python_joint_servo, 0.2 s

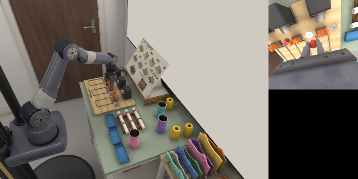R joints -27 46 70 0 64 27, 535 238 118, 0 -1 -100, 0 -100 1, 23. Torso joints 538. Base. Camera 260 -776 977, 31 70 -65, 93 -37 5
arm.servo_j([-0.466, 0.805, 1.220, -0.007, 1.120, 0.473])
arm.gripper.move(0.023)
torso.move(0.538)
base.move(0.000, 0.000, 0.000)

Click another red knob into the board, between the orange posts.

arm.servo_j([-0.489, 0.872, 1.182, -0.003, 1.087, 0.495])
arm.gripper.move(0.000)
